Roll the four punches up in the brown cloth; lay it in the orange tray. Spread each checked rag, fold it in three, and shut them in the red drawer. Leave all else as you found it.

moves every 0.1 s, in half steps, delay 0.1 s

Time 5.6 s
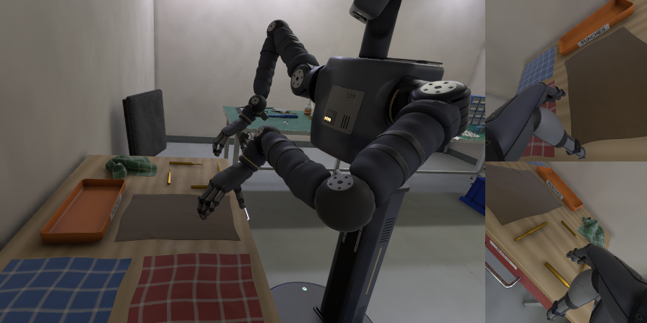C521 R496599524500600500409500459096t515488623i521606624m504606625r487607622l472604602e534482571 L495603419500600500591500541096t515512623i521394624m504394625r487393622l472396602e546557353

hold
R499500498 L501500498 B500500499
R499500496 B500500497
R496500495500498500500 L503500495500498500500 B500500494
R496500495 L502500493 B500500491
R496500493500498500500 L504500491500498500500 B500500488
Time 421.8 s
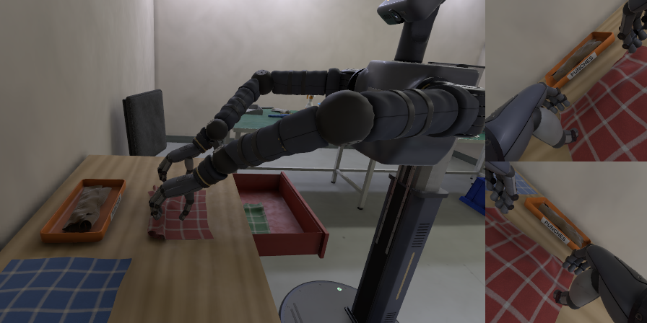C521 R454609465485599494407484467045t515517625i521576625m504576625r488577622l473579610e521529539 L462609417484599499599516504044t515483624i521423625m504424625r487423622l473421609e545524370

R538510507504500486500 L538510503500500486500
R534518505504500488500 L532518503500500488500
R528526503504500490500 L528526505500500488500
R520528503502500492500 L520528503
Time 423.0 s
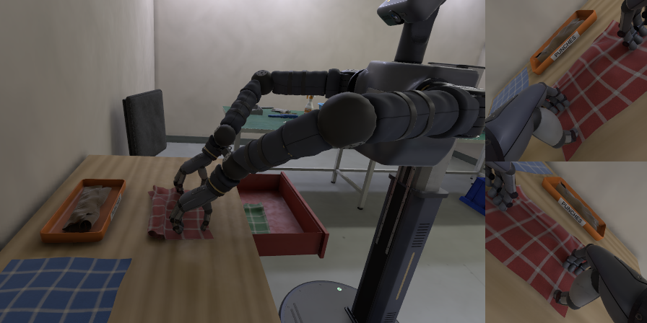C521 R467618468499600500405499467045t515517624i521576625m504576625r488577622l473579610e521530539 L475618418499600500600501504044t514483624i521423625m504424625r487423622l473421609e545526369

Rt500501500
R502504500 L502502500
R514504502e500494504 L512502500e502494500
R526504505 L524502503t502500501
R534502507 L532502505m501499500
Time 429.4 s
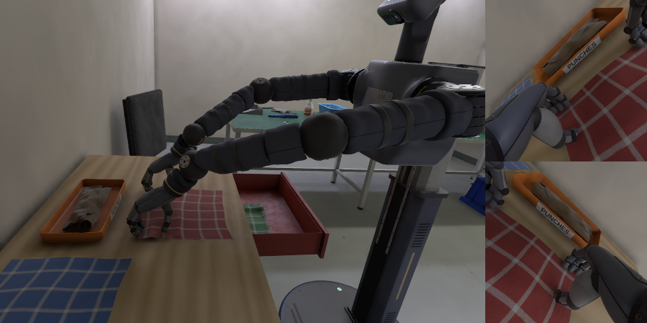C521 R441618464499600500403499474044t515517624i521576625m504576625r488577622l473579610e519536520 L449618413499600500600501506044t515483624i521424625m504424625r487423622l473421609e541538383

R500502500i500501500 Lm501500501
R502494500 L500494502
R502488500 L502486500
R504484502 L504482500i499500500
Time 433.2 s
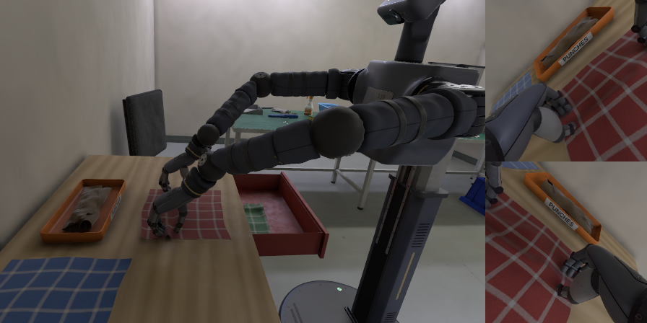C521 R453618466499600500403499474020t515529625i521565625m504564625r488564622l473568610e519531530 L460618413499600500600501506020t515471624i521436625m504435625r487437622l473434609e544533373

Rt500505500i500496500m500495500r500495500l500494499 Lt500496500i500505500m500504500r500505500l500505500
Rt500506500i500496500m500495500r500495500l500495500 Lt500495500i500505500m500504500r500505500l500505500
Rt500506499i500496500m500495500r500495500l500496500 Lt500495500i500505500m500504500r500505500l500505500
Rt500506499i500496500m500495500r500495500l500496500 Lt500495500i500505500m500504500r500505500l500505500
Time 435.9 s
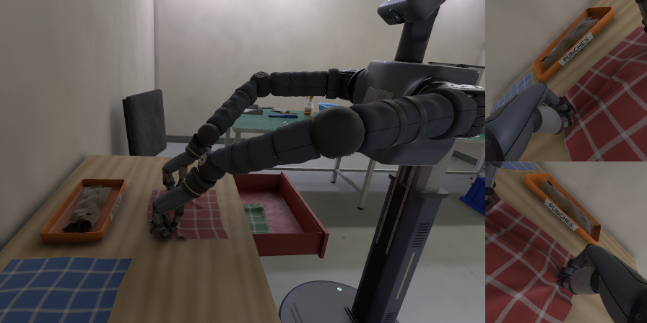C521 R453617466499600500403499474000t515540626i522551626m504550627r488547622l473549609e519531530 L460618413499600500600501506000t515460625i521447626m504449626r487453622l472451609e544533373

hold
hold
R502494502500500502500 L502492500500500502500
R506482502 L506480500
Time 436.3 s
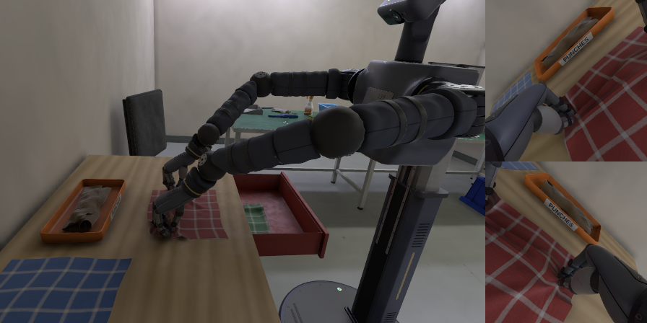C521 R453617466499600500404499474000t515540626i522551626m503549626r488547622l473549609e519531530 L460618413499600500600501506000t515460625i521447626m504449626r487453622l472451609e544533373

R508476504498500504500 L508472500500500504500
R512472502498500508500 L514472502500500506500
R516474502498500508500 L518476502498500508500
R518478502498500508500 L518478500498500510500
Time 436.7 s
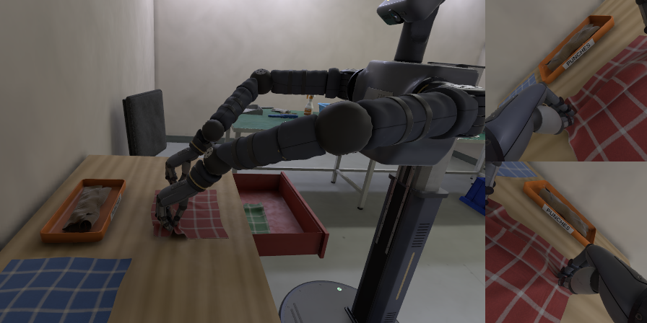C521 R455612467495600499404494474000t515541625i522551626m503549626r488547622l473549609e520529534 L463612414495600500600505506000t515460625i521447626m504449626r487453622l472451609e545530370

R522482505498500510500e505490524 L524480505500500512500e513488474
R526482507498500514500e507494530 L530482505500500514500e517490470
R534482505496500516500e511502534 L536484505500502516500e517498468
R536486505496500516500e511510532 L536486505500500516500
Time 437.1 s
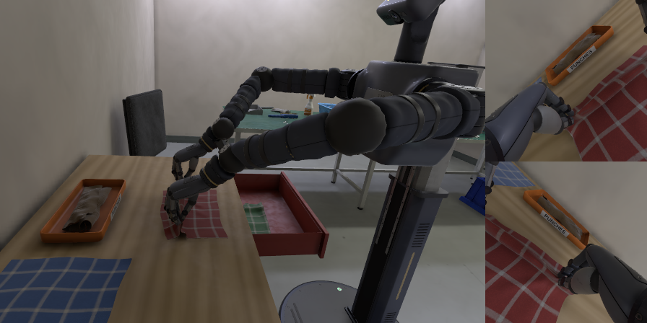C521 R459608468486599497405485474000t515541625i522551626m503549626r488547622l473549609e521527540 L468608415485599499599515506000t515460625i521447626m504449626r487453622l472451609e548527364

R522492505496500510500e507508520 L524492503500500510500
L508498502
R500502500
hold
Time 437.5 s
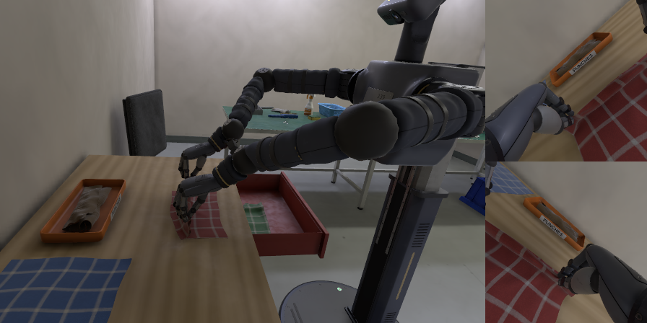C521 R463606468480598494406479474000t515541625i522551626m503549626r488547622l473549609e523528545 L472606415479598499598521505000t515460625i521447626m504449626r487453622l472451609e550528360

hold
hold
R518498502500500508500 L518498502500500508500
R534498505498500514500 L536498505500500514500
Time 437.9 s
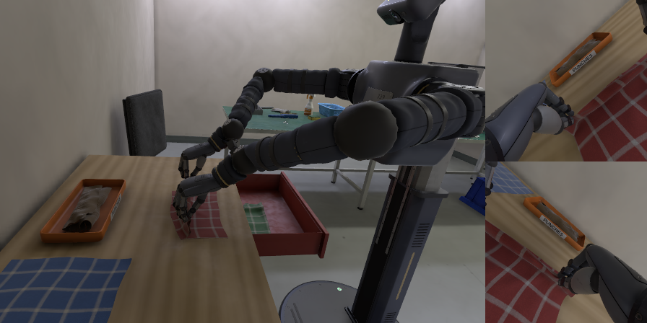C521 R463606468479598494406478474000t515541625i522551626m503549626r488547622l473549609e523528545 L472606415478598499597522505000t515460625i521447626m504449626r487453622l472451609e550528360

R540498507496500518500 L544498505500500518500
R538498507494500518500 L542498505499500520500
R536502507494500518500 L538502505500500518500
R534504505496500518500e510522514 L536504507498500518500e512522490
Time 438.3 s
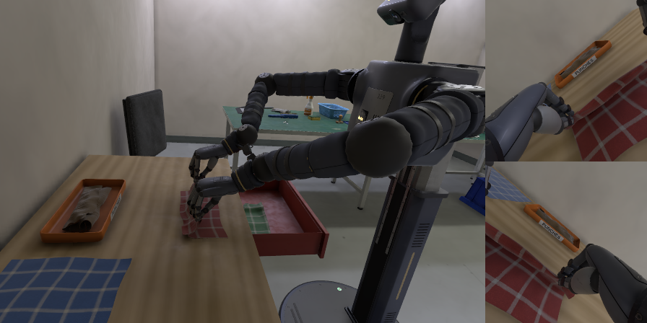C521 R471606469468594491409467475000t515541625i522551626m503549626r488547622l473549609e526533550 L480606416467594498594533505000t515460625i521447626m504449626r487453622l472451609e555533355

R532506505496500518500 L534508505498500518500e510524494
R532510505496500518500 L534510505500500518500e510528496
R532514505496500518500 L532512505500500518500
R528516505496500516500 L530516505500500518500
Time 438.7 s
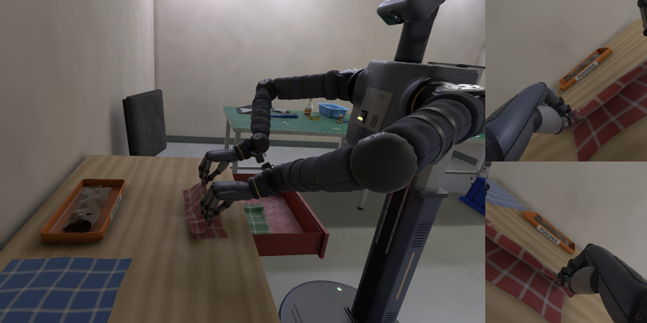C521 R477607470456589488414454477000t515541625i522551626m503549626r488547622l473549609e528538553 L486607418454589497589546505000t515460625i522447626m504449626r487453622l472451609e557538353

R516510502496500510500 L518512502
L506504500500500504500
hold
hold
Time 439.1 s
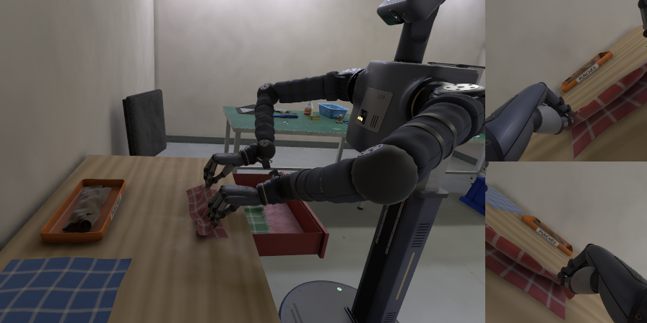C521 R481609471449585486418447478000t515541625i522551626m503549626r488547622l473549609e530543554 L490609418447585497584553504000t515460625i522447626m504449626r487453622l472451609e559543353

R500500500
hold
hold
R498500502
hold
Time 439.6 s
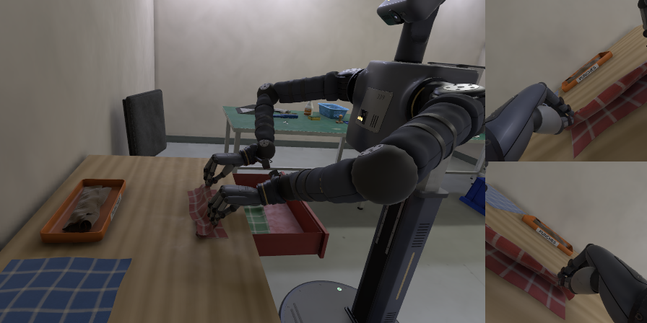C521 R481609471449585486418447478000t515541625i522551626m503549626r488547622l473549609e530543554 L490609418447585497585553504000t515460625i522447626m504449626r487453622l472451609e559543353

R500500500
hold
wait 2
R512502502500500504500 L512504500500500504500
R522506505498500508500 L522506503500500508500
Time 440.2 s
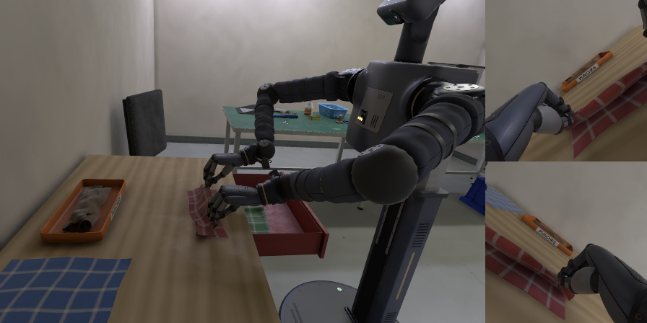C521 R480609471449585486418447478000t515541625i522551626m503549626r488547622l473549609e530543555 L490609418447585497585553504000t515460625i522447626m504449626r487453622l472451609e559543353

R524508507498500510500 L524508503500500510500
R520510507498500510500 L522510503500500510500
R518516504498500510500e504518496 L518516502500500510500e502518506
R516520502498500510500e502518492 L516520502500500510500
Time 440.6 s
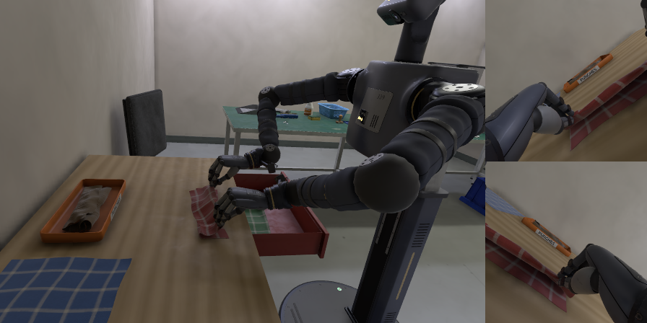C521 R485610472443581484422441479000t515541625i522551626m503549626r488547622l473549609e532547556 L495610419441581497581559504000t515460625i522447626m504449626r487453622l472451609e561547353

R508518500498500508500 L510518500500500508500
R504516500498500504500 L506518500500500504500
R502514500500500504500 L502514500500500504500
R502512500 L500512500
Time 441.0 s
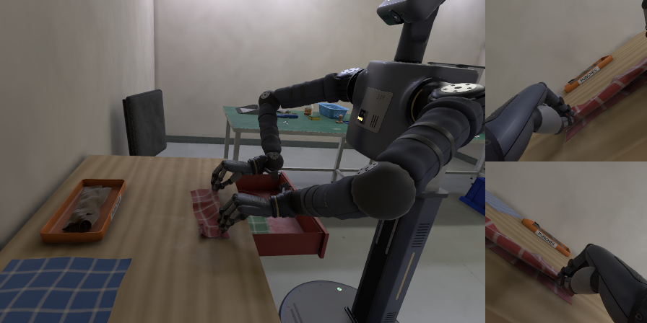C521 R487614472439577483425437480000t515541625i522551626m503549626r488547622l473549609e532551554 L497614419437577497577563504000t515460625i522447626m504449626r487453622l472451609e561551354

R500508502
hold
hold
L500500500
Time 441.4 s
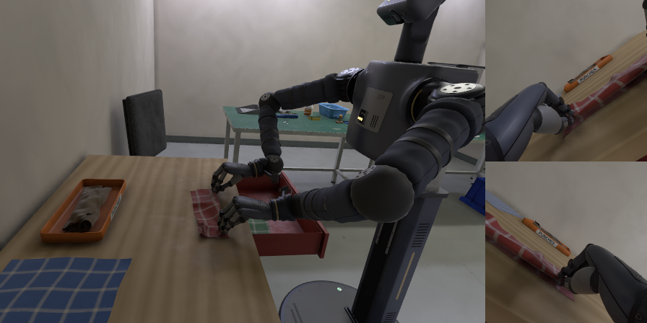C521 R487616472438577483426436480000t515541625i522551626m503549626r488547622l473549609e532552554 L497616419436577497577564504000t515460625i522447626m504448626r487453622l472451609e561552355

hold
Lt502483494m500504498r500499500
R496498498t501510497i498498499m501501499r499506500l499506501 L496498500t501491497i499504498m500499499r500494500l499495501
R492496498t500495499i499509500m501510499r499513500l498513501 L492496500t501505499i500493500m500490500r499483502l499487501
R492494498t500486499i499515499m501515500r500517501l499519500 L492496500t501513499i499492498m500489499r499481501l499479501
R494496498t500483499i499510498m501513499r501511500 L494496500t501516500i500485500m500487500r501488500l501485499
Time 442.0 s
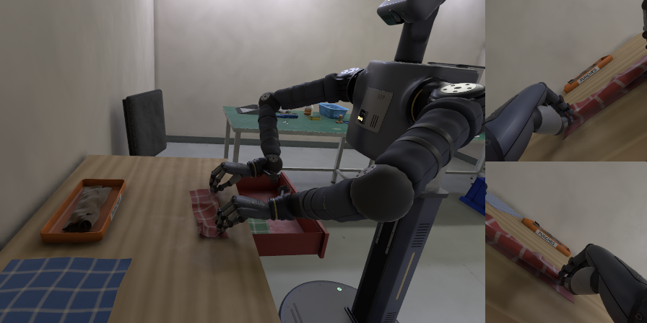C521 R486615472438577483426436480000t515542625i521554627m503552625r487553622l472554610e532552553 L496615419436577497577564504000t514459624i521445626m504446625r487447622l471446610e561552355

R496496498t500488499i500510499m500511500r501509500l501506499 L496496500t500512500i500489499r501493498
R498496498t500495500i500505500m500506500l501504499 L496496500t500505500i500494500l501497499
R498496500i500503501 L498496500
R500496500 Lr500499500
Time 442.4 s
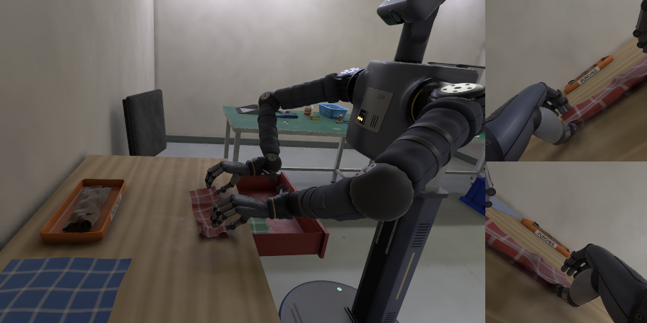C521 R485615472438577483426436480026t515526624i521567625m504567625r488567622l472569609e532551553 L495614419436577497577564504026t515474624i521433625m504433625r488433621l472431609e561551355

L500498500
L500498500
R504498502 L506498500
R510498502 L512498500
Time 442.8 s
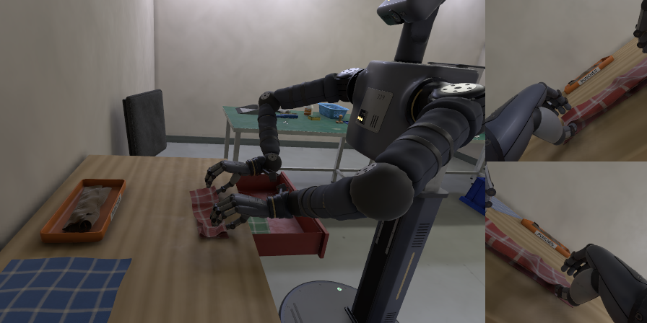C521 R485614472438577483426436480027t515526624i521568626m504568625r488567622l473570609e532551554 L495614419436577497577564504026t515474624i521433625m504433625r488432621l472430609e561551355

R518498504 L518498500
R524498507e504500506 L524498501e502500498
R528500509e504500506 L528500501e502500498
R526500509e506502508 L528498501
